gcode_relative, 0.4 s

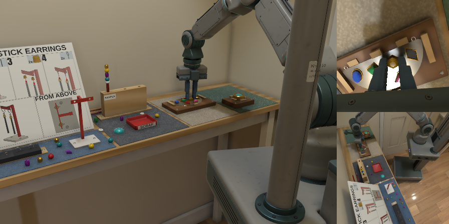R 662 141 35, 1 1 -100, 8 -100 -1, 16. Camera -543 446 455, 92 -16 -37, -17 -98 1

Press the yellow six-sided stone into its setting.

G91 G1 X0.2 Y0.1 Z14.1 A0.0 B0.0 C0.0 S0.0
